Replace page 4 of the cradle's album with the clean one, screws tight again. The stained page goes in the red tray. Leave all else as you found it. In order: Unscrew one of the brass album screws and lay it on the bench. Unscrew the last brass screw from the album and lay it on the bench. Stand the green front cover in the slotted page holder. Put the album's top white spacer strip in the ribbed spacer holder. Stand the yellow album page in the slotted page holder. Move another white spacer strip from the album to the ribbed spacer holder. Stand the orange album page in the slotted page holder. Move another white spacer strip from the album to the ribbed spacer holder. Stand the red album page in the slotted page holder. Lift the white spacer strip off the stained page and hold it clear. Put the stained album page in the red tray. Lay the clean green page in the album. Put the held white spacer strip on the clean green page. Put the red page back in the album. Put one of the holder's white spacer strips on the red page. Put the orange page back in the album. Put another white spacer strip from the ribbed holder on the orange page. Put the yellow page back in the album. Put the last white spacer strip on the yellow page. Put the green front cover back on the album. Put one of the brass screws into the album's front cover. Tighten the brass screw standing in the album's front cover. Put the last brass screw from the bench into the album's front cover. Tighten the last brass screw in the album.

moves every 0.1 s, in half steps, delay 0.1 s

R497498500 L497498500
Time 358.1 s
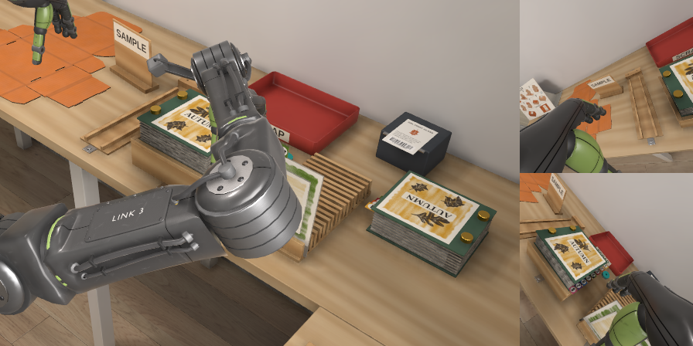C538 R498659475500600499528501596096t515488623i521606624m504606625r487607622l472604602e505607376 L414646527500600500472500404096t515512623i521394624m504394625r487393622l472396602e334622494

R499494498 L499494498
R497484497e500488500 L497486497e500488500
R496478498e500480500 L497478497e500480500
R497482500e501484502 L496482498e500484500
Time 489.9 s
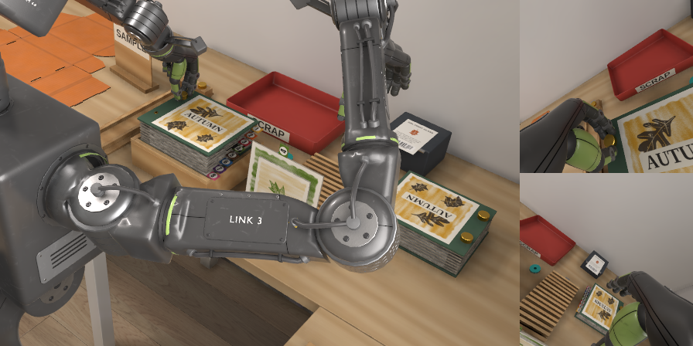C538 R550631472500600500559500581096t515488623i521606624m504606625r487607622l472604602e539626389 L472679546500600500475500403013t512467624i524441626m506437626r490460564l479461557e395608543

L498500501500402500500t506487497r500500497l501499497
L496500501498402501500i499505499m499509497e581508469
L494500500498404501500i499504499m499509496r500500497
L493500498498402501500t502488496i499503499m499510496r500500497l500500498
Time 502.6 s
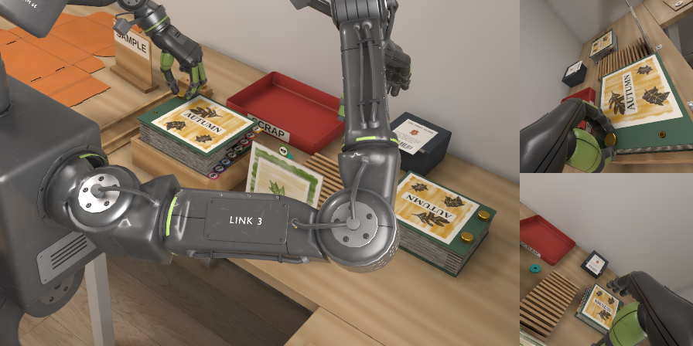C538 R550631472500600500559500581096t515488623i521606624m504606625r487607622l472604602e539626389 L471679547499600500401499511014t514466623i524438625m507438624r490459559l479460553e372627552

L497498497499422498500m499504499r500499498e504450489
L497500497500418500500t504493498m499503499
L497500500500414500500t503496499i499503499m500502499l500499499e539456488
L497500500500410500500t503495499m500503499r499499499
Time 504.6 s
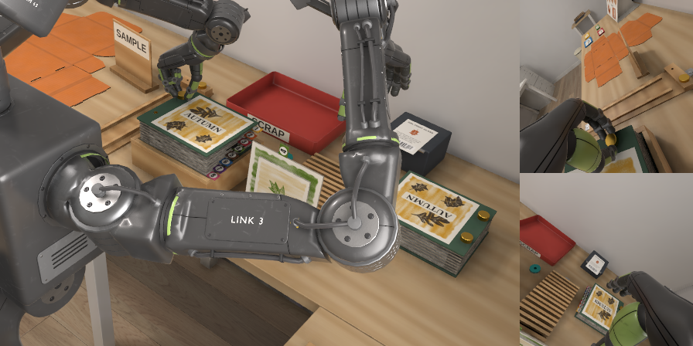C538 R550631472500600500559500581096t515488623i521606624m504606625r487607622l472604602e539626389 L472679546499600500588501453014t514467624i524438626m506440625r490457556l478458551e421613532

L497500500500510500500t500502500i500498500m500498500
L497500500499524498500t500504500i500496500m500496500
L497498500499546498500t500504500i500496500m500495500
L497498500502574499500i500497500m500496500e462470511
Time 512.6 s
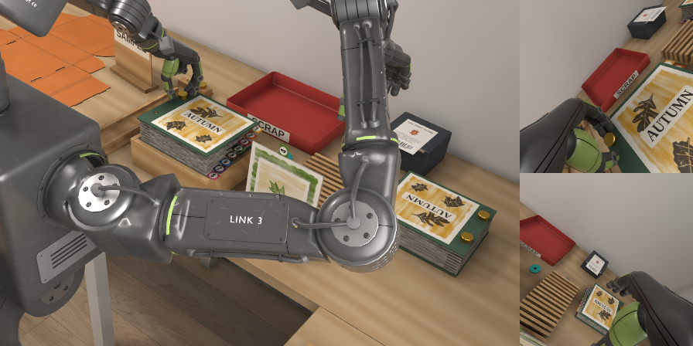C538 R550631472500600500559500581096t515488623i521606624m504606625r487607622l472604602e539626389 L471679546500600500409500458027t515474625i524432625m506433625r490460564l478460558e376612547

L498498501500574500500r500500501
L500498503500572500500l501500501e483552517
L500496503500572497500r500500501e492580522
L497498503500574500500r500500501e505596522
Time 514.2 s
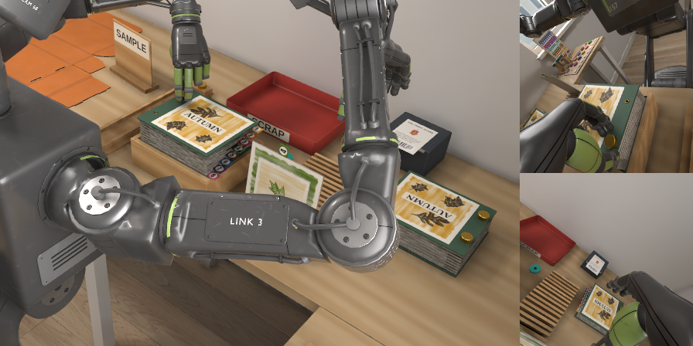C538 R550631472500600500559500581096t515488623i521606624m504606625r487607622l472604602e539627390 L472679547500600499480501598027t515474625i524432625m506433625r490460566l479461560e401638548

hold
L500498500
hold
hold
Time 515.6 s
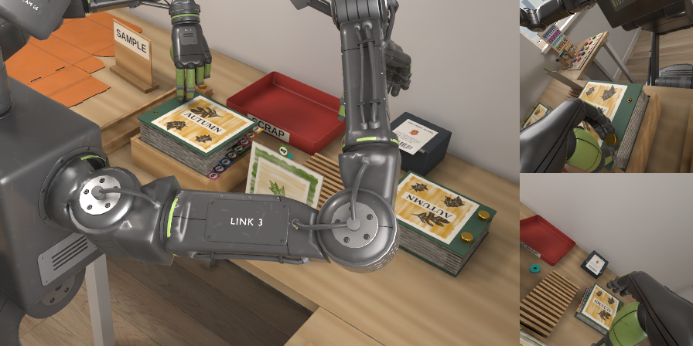C538 R550631472500600500559500581096t515488623i521606624m504606625r487607622l472604602e539627390 L472679547500600500464500593014t514466624i524437625m506439625r491460563l479461557e396638550

L496498498500410500500l500500498e408490517
L494498500500400500500t504489497r500500497l500500498
L495498497499398498500i499506498l500500498
L496498495499406498500t506490497i499507497r499500497l500499498e436458499
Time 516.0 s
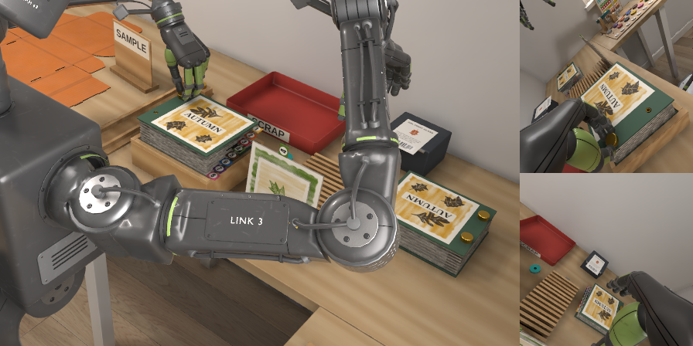C538 R550631472500600500559500581096t515488623i521606624m504606625r487607622l472604602e539627389 L472679547500600500412499548011t511465623i524437626m506441624r491460559l479460554e378635553

L496498495499414498500
L496498493500420500500t509492498i499506498m500500499r500499498l500499498
L496500493500422500500t509491498e491450489
L499500493500422500500t510491498i498507499m500501500e508446488
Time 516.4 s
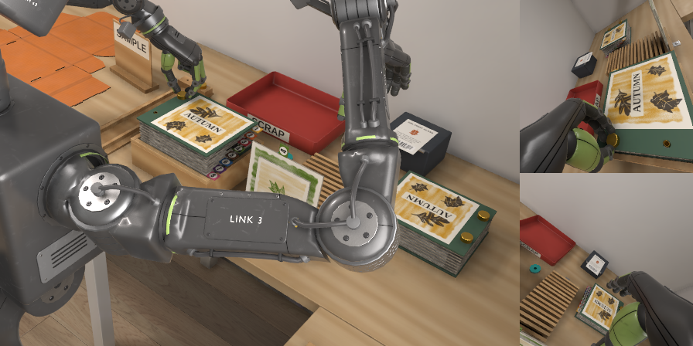C538 R550631472500600500559500581096t515488623i521606624m504606625r487607622l472604602e539626389 L472679547500600500400500497011t511465623i524438625m506441624r490459557l478459552e371624551

L499500493500420500500t510490497i498507498r499499499l500499499e525448487
L500500494500416500500
L500502497498412501500t507490497i499505498r499499499
L500502500500404503500e575468484
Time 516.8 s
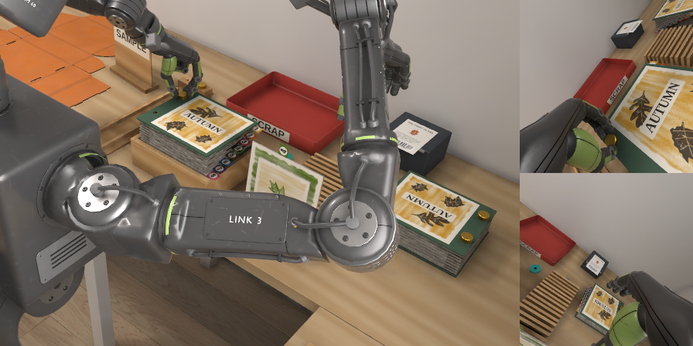C538 R550631472500600500559500581096t515488623i521606624m504606625r487607622l472604602e539626389 L472679546501600499419500441013t517466624i524439625m506438625r490458556l478458551e379616549

L498502501501396502500t501489497m499506497r500499500
L497502500501394502500e598476470
L496502501501396502500t498490497i499502500m499508497r500499500
L496500501500396503500
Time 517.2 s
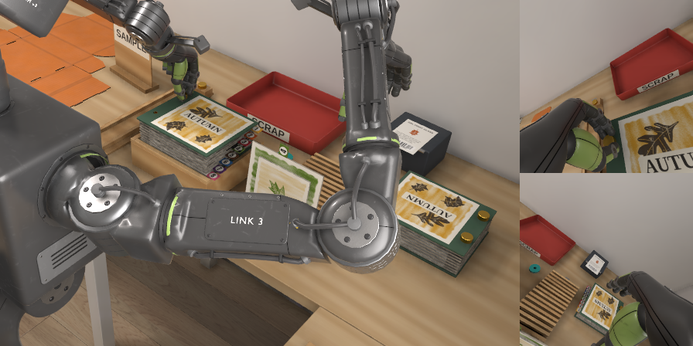C538 R551631472500600500559500581096t515488623i521606624m504606625r487607622l472604602e539626389 L473679546501600500481500402012t519465624i523441624m506437625r490458556l478458551e398611543

L496500501500394503500e589508467
L497500500500394503500
L496500498500396500500e574518467
L499500498500398500500i500504498m500506497e566512463
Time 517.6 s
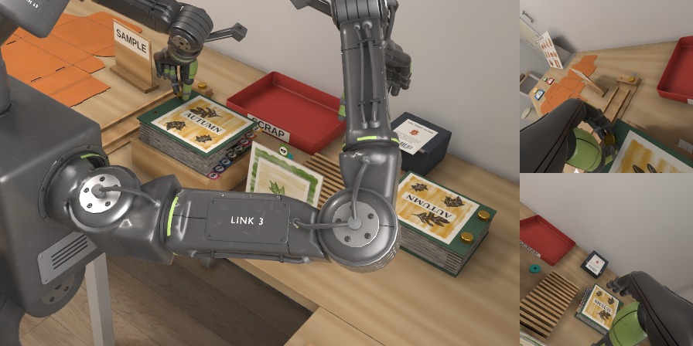C538 R550631472500600500559500581096t515488623i521606624m504606625r487607622l472604602e539626389 L472679546500600500563500422013t514466624i523438625m505439625r490457556l478458551e414614536

L499500498500414500500e554506465
L500498500500452500500
L498498501i498507498m500504498
L498498501500498500500
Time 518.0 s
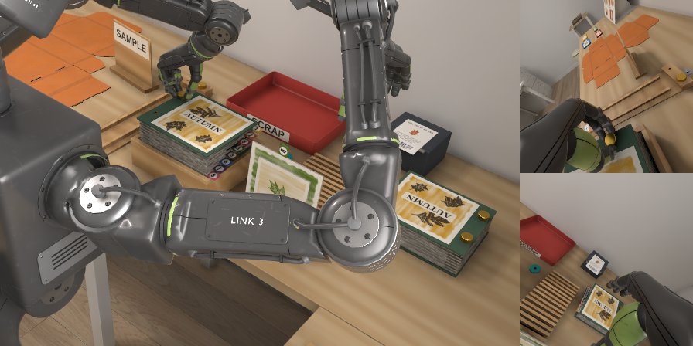C538 R550631472500600500559500581096t515488623i521606624m504606625r487607622l472604602e539626389 L472679546499600500588501453013t513465624i524437625m505439624r490457556l478458551e421614532

hold
hold
L497498500499502498500t504494499i499504499m500503499
L497498500499506498500t501499500i500501500m500501500
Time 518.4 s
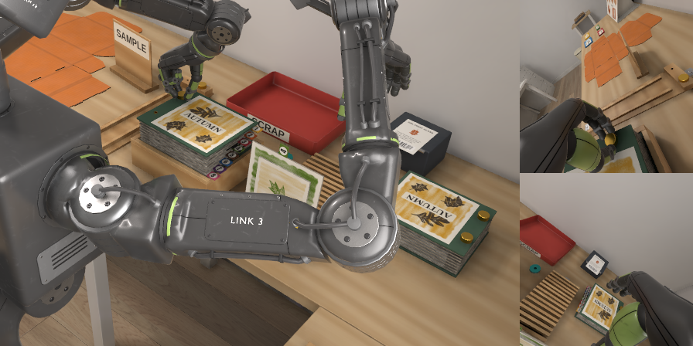C538 R550631472500600500559500581096t515488623i521606624m504606625r487607622l472604602e539626389 L472679546499600500588501452013t513465624i524437625m505439624r490457556l478458551e421615532

L497498500500520500500t500502500i500498500m500498500
L497498500502538499500t500504500i500496500m500496500
L497500500502566499500t500504500i500495500m500495500e468474511
L497498500500590500500i500497500
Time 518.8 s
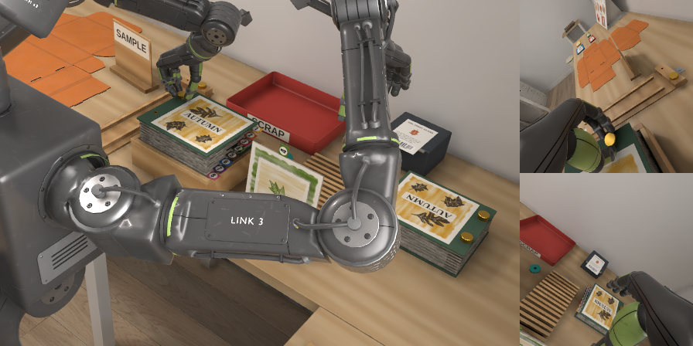C538 R551631472500600500559500581096t515488623i521606624m504606625r487607622l472604602e539626389 L472679546500600500576500435019t513468624i524434625m505436625r490457556l478458551e417611534

L494498500500600500500t500502500i500501500e438470523
L494498500500602500500t500503500i500501500
L496498501500604500500t501503500r500501502l500501501
L497498500499602498500e414496531
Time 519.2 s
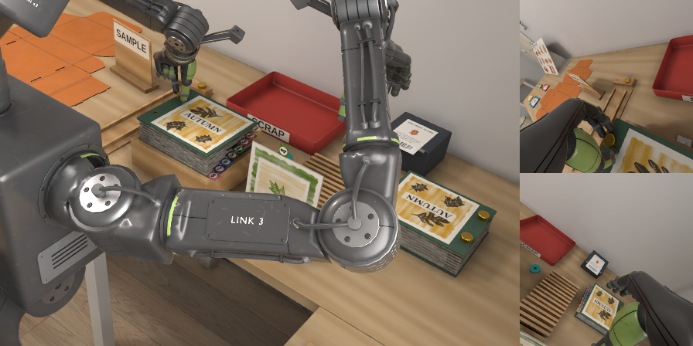C538 R550631472500600500559500581096t515488623i521606624m504606625r487607622l472604602e539626389 L472679546500600500502500400024t513472624i524433625m505434625r490457556l478458551e402607540

L497498500499602498500m501499500r500503503l501503503
L497498500502604499500r500502503
L496498501502602499500t501501500r500502503l501501505e413526526
L496498501500598500500i500499500r500499504
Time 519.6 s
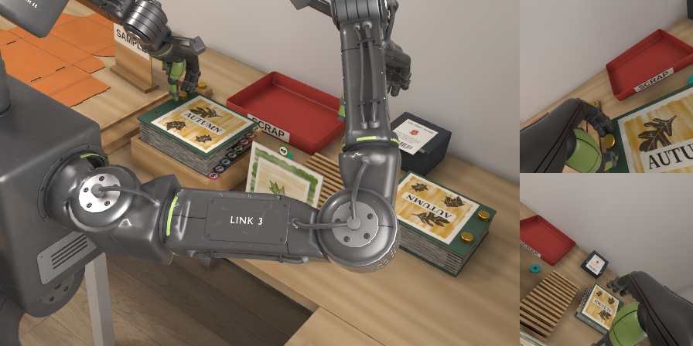C538 R550631472500600500559500581096t515488623i521606624m504606625r487607622l472604602e539626389 L472679546500600500433500426026t514473624i524433625m506433625r490460560l479461555e382610546

L497498503499588498500r500499504
L498498504499580498500r500499503l500500502
L498498504499576498500r500500502l500500502
L498498501502574499500r500500502
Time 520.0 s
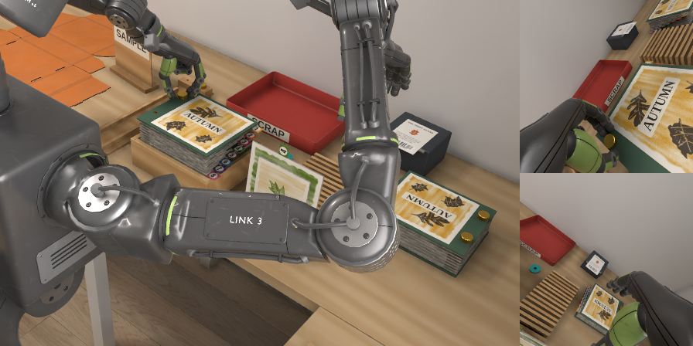C538 R550631472500600500559500581096t515488623i521606624m504606625r487607622l472604602e539626389 L472679546500600500404500472027t514474624i524432625m506433625r490459564l478461558e373618549

L498498501502574499500e499566517
L498498501502578499500e513586518
L497500503500586500500
L497500503500594500500
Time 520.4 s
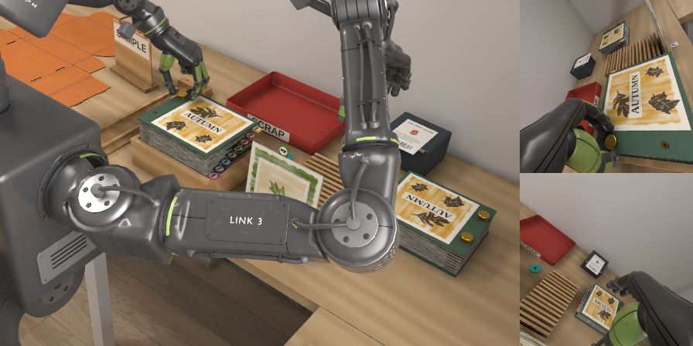C538 R550631472500600500559500581096t515488623i521606624m504606625r487607622l472604602e539626389 L472679547500600500406500535027t514474624i524432625m506433625r490459566l478461559e375632552

L500498500502600499500
L500498500502604499500
L499498498502604499500
L499498498500594500500e604496475
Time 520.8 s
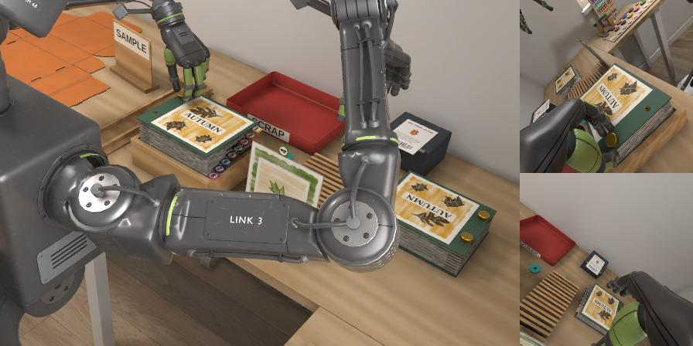C538 R550631472500600500559500581096t515488623i521606624m504606625r487607622l472604602e539626389 L472679547500600499455501589027t514474624i524432625m506433625r490459566l478461559e393639551

L499498498501558502500
L499496498503522500500
hold
hold
